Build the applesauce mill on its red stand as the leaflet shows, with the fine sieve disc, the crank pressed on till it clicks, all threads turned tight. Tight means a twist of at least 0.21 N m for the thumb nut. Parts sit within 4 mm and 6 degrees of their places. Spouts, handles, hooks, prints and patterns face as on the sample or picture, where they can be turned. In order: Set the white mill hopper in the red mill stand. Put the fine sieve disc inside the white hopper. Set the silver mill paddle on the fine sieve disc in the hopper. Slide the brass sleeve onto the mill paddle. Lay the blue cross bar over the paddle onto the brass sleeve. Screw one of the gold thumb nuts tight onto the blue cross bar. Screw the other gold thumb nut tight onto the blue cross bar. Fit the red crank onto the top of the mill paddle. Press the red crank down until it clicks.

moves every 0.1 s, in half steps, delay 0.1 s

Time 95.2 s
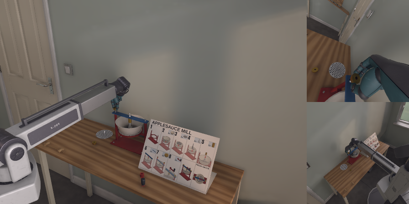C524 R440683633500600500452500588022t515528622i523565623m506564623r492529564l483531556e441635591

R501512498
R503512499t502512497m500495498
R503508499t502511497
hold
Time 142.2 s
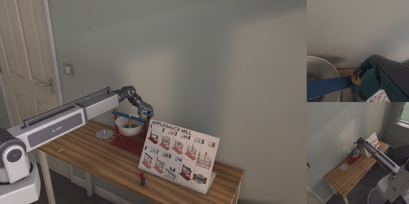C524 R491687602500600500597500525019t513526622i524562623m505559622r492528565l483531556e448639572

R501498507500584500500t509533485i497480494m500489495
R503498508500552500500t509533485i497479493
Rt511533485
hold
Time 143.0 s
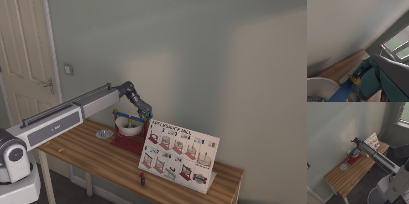C524 R491687601500600500596500472019t512527622i524562623m505559622r492529564l483531556e446639586

R505498509500570500500t513529487i497482494m500491495
R505498509500566500500t513530487i496481494m500490495
R506498507499540502500t513529488
R505498504499514502500t509530487m500485493
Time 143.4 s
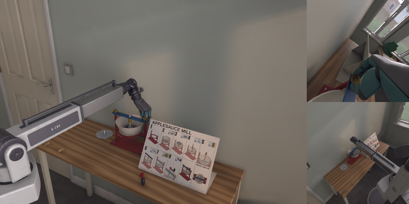C524 R491687602501600500574500432020t516527621i524562623m506563623r492529564l483531556e451639598

Rt509532485i497480493m500483492
hold
R503500499500500500500
hold
hold
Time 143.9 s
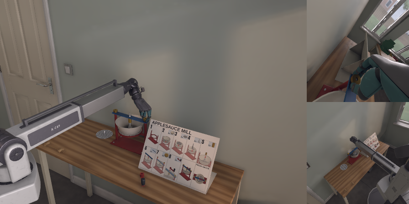C524 R491688602501600500572499431020t516527621i524562623m507562623r492529564l483531556e452639600

hold
R503500499
hold
hold
hold
R503500499500500500500
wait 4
R504498502t504517494i497490497m499491496
R505498502502500501500t499500500i500501500m500501500r500500501
R505498502502498501500t500499500r500500501
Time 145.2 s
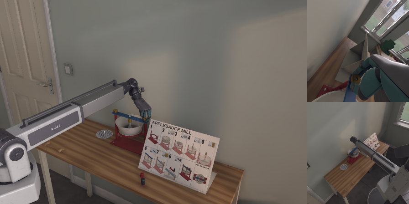C524 R491687602500600500573500431020t516527621i525562623m506563623r492529564l483531556e452639600

R505498502r500500499
Rt502500500i500501500m501500500r500500499
Rt501500500i500502500m500500499r499500500
Rt501496499i500506500m500504499r500500501l500500501
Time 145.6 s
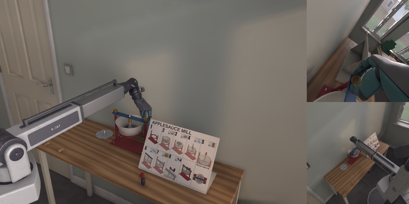C524 R491687602500600500573500432025t516525622i525563623m507566623r492529564l483531556e452638600

Rt500493500i500509500m500509499r499501505l500499505
Rt500491500i499512500m500513499r500501506l500500509
Rt499500500i499504500m500504500l500499508
R501500498500496500500t499500500i499503500m499502500r500501503l500501508
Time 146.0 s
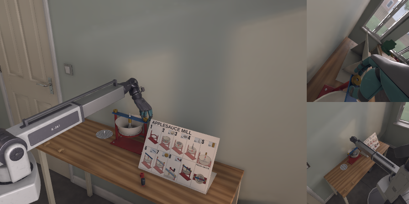C524 R491687603500600500573500432043t516518622i524574623m507576622r492530570l483531562e452638600

R501500498500486500500t499497500i500504500m499503501r499501503
R501500498499454502500t500492501i500509500m500508501r499501503l500502505
R503500497499424502500t500493500r499501503l500501502
R502498496500410500500r500500502l500501502
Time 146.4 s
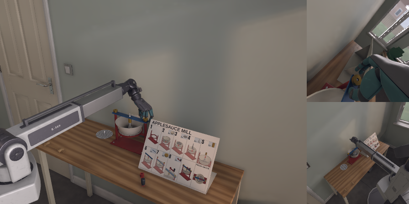C524 R491687603499600500587500451051t515514622i524580623m506581623r491531575l482531568e450638596

R501500498502408501500t500499500r500500502l501501502
R501500498502408501500l501501502
R502500496503406499500
R501500498503406499500
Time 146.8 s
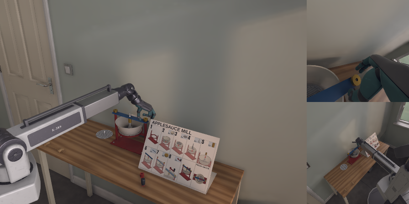C524 R491687603499600499598501518056t515512622i524583623m507583623r491531578l482532570e447638579

R501500498502408501500
R503500499502406501500
R503498499502406501500
R503498499504408502500
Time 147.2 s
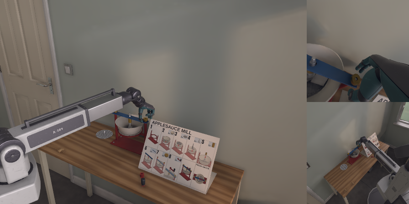C524 R491687602500600499564501577056t515512622i524583623m507583623r491531578l482532570e455638565

R503498499504416502500
R503500499502448501500
hold
hold
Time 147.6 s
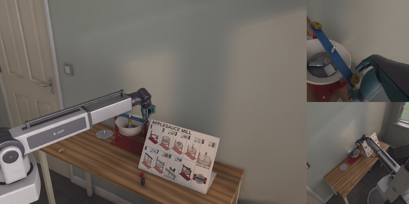C524 R491687603501600500520500598056t515512622i524583623m507583623r491531578l482532570e468638560

R501500498501500503500i500498500m500499500
Rt500504500i500495500m500496500
Rt500507500i500492500m500492500
R502500501500502500500t500510500i500490500m500490500
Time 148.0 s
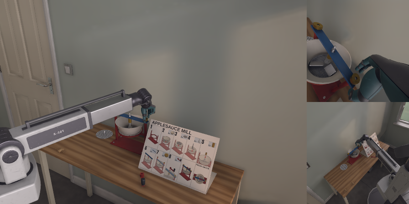C524 R491687602500600500520500598052t515514622i524580623m507581623r491531578l482532570e469639560

Rt500509500i500489500m500489500
R500500500500502500500t500507500i500488500m500489500
R501500498i500489500m500489500
R501500498500502500500t500505500i500495500m500494500
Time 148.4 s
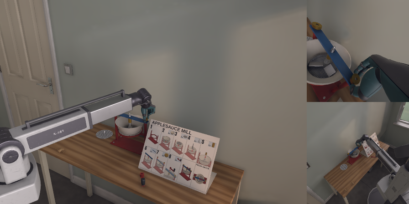C524 R491687603500600500522500598028t515524622i524566623m507568623r491531578l482532570e468639560

Rt500507500m500495500
R503500499500506500500t500502500i499498500m500498500
R503500499500514500500t501512496i498491498m499492497r500499498l501500499
R503500499500544500500t503522491i498486496m499488494r500499496l501499496
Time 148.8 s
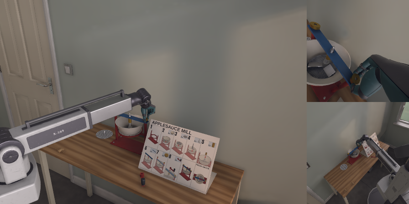C524 R491687603500600500525500597023t515525623i524564623m507563624r491531578l482532570e468639560

R501500498500574500500t503524491m499488494l502499496
R501500498500588500500t505525490i498487496m499488494r500499496l502499496
R503498499500586500500t510527489i497486496m499485493r500499496l502500496
R503498499499554497500t513530487i496485495m499483491r500499496l501499496
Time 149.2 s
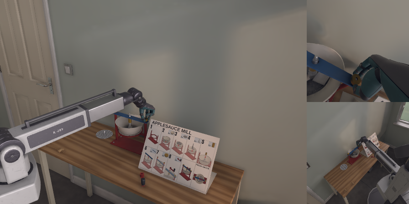C524 R491688603499600500571500570019t507528621i525561622m506562623r491530574l483531565e457639563

R503498499499520497500t516531486i496484495m499483492r500499496l501499496
Rr500499496l501499496
Rt518531486i496483495r500499496
R504498502500506500500m502486493r500499496l500500498
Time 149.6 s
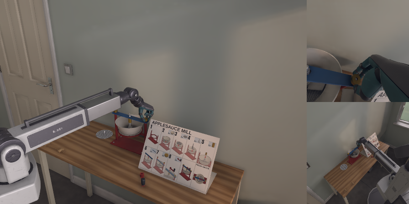C524 R491688602500600500581499558016t506529621i526561623m503559622r492529570l484530560e452639566

R502498501499526502500t519530487m502488494r500499496
R502498501499544502500t519524491i495488496m502492496r500500496l500501499
R502498501500534500500t517516494i495491497m500494497r500500496l500501499
Rt512512496i496495498m500495498l500501499
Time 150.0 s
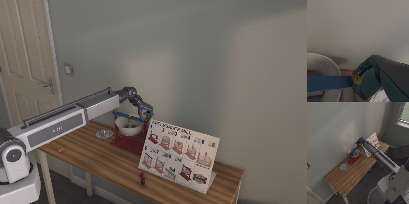C524 R491687603500600501591500541019t511527622i526560622m506562622r492528566l483530558e450639570

Rt509509497i497497499m500496498r500500497
Rt509512497i498495499m500496499r500501498l501500501
R501498503500504500500t509523492i498488497m500491496r500501499l501500503
R501498503500524500500t510534485i497482494m499486493
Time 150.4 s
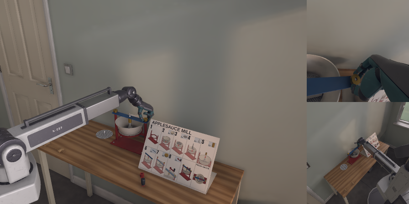C524 R491687602500600501592500538021t513525621i523562623m506561622r492529565l483531557e449639571

R499500502499542502500l501500501
R499498502499534502500t511536484i497481493m499484493r500500498
Rt514535484i498481494
Ri498482494
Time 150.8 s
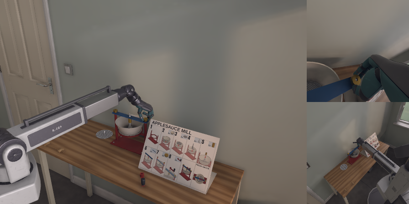C524 R491687602500600500598500518019t508527621i522560622m504560622r492529565l483531557e447639576

hold
R502498501500506500500t516531487i497484495m501486494r499500498l500500499
R502500501500526500500t517526490i497487496m501489495
R500498500500542500500t516521493i498490497m501491496
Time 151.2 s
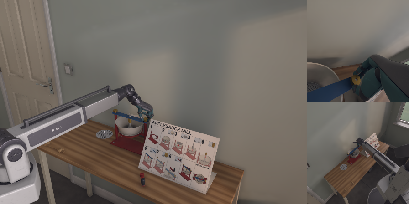C524 R491687602500600500599500514018t509527621i524560622m505560623r492529564l483531556e447639576

R499498502500534500500t514516496i498493498m500493497
Rt512512497i499495499m500494498l501500501
R499500502499504502500t512509498i499497499m500495498
Rt514514497i499495499m500493498l501500502
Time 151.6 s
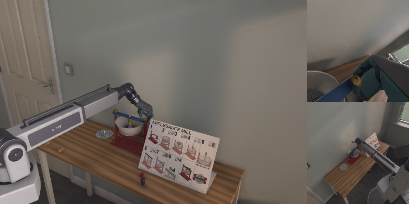C524 R491687602501600500600499496020t507526621i524560622m506561623r492529564l483531556e446639581

R501500498500500500500t516522493i498491498m499489496
Rt517525491i498489497m499487494
Rt517525491
Rt518525491
Rt515521493i497491497m499490495l500500501
R501500503t507509498i499496499m500496498r500500499l500500501
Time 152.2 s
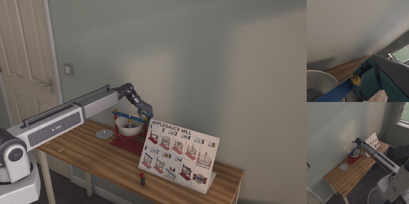C524 R491687602501600500600499497019t509526622i524560622m506561623r492529564l483531557e446639581

R500500504499500502500t499500500i500499500m500501500r501500500l501500500
Rt500499500i501500500r500500501l501500500
Rt501499500i500501500r499500500
R499500502t502499500m500501500r499500500
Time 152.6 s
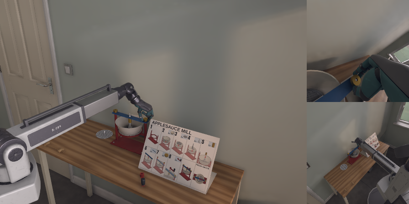C524 R491687602500600500600500497022t506525621i525561623m506563623r492529565l483531557e446639581

Rt502498500i499502501m500502500
R500500500500498500500t504495500i499507500m500507499r500500502l500500502
Rt506492500i499513500m500512499r500500503l500500508
Rt505491500i500514500m500513499r500502509l500500506
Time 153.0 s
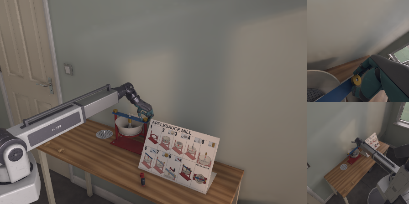C524 R491687603500600500600500498030t509521621i524566623m506568623r492529566l483531557e446639581

Rt504494500m500509500l500501509
Rt502498500i500505499m500503500r500502506
R503496499t502499500i500500499m500499500r499501505l500502507
R503474497t501503501
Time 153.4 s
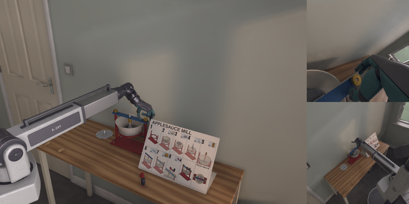C524 R491687603500600500600500498048t514515622i524578623m506578622r492531575l482531567e446639581

R501450494
R490436469t500503500
R478438437t500499500m500501501l500500501
R471462413500498500500t501506498i499496500m500496499r500500498l501500500
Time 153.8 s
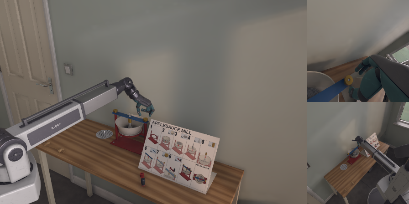C524 R489676598500600500600500498044t515517622i524576622m506577622r491531579l482532570e445631579

R470492401499492502500t500499500i500500501m500499500r500500499l500500501
R475520399499486502500t500503500i500499501m500498500
R479540401499482502500t500500501i500502500m500501501
R483556407500482500500
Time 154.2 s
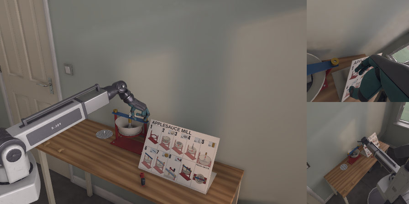C524 R483676577500600500600500506041t515519622i524575623m506575623r491531578l482532570e438629558

R486566415500480500500m500501500
R493580427499480502500
R501590439499480502500
R510596448500480500500
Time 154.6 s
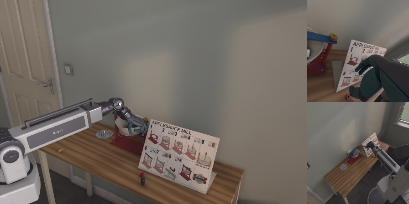C524 R479692560500600500598500521042t515519622i523576623m506576623r491531578l482532570e434641537

R515598452500480500500
R521598453500480500500
R523596453500480500500
R525596454500480500500
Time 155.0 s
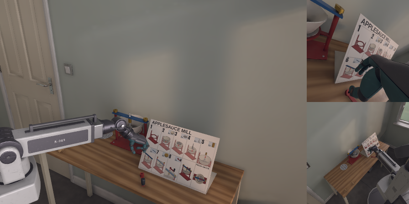C524 R483714549500600500593500536042t515519622i523576623m506576623r491531578l482532570e436658525

R525592454500482500500
R519568467500486500500
R511540481500492500500
R506516492
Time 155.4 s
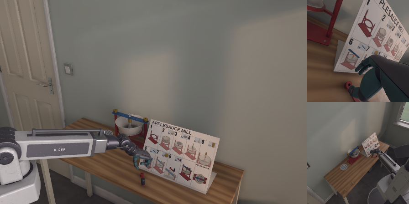C524 R487731541500600500588500547042t515519622i523576623m506576623r491531578l482532570e442674515

hold
hold
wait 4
R502502501
hold
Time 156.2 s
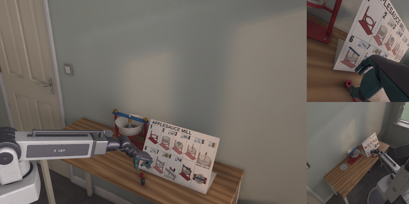C524 R487732540500600500588500547042t515519622i523576623m506576623r491531578l482532570e443675514

hold
hold
R496520498499498502500
R495540496
R497542497
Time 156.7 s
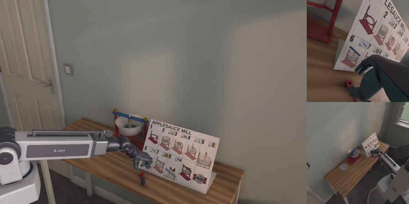C524 R487734540500600500588500547042t515519622i523576623m506576623r491531578l482532570e443677514

R501538498
R503530499
R501522498
R500510500
